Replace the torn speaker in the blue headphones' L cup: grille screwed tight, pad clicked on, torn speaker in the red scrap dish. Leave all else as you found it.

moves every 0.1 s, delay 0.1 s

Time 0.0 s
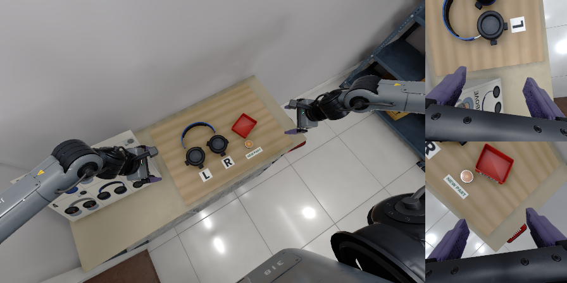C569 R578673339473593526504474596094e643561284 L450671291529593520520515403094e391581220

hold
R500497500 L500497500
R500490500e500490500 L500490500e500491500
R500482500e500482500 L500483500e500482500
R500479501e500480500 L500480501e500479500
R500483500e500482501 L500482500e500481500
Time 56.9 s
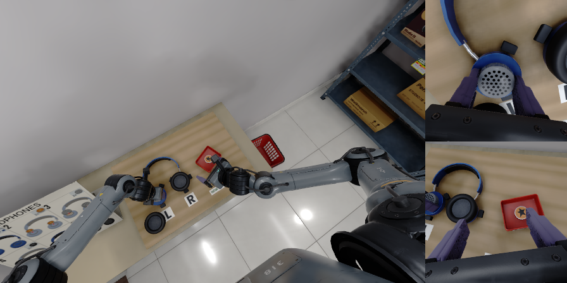C569 R493697295446574539559500581094e609629280 L436726269499600500600501497055e406619212

L501500499500505499500
L501500499500504500500
L501499499500504500500
L501500499500504500500
L500500499499504500500
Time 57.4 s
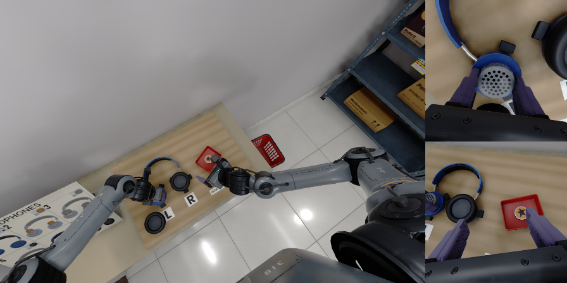C569 R493697295446574539559500581094e609629280 L436726269499600500600501491055e405619212

L501500499499505499500
L501500498500506500500
L501500498500507500500
L501500498499507500500
L501500499499505500500
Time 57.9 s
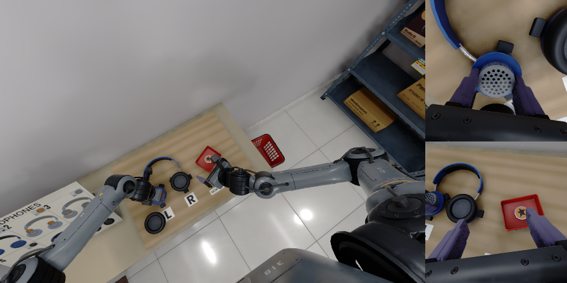C569 R493697295446574539559500581094e609629280 L436726269500600500599500483055e405618213

L501500499500504500500
L501500499500504500500
hold
L502499500500503500500
hold
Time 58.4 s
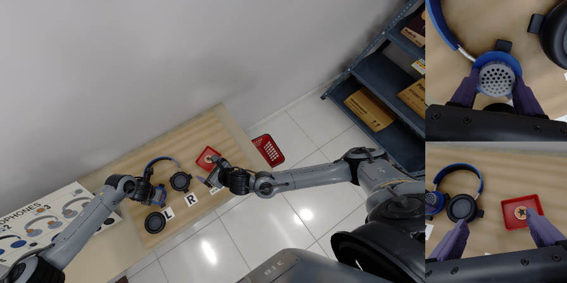C569 R493697295446574539559500581094e609629280 L435726269499600500598501478055e405618213

L502500500
hold
hold
L502500500500501499518
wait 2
L502500500500500500500
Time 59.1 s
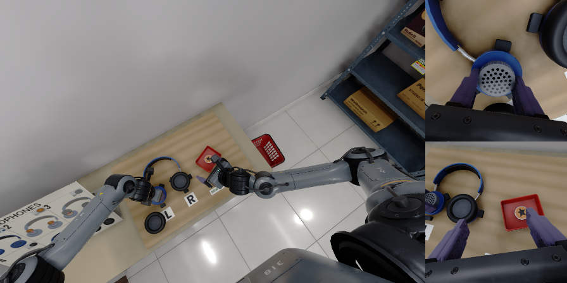C569 R493697295446574539559500581094e609629280 L435726269500600500597500476054e405618213

hold
hold
L499491500
L500477500
L499472497504497499522
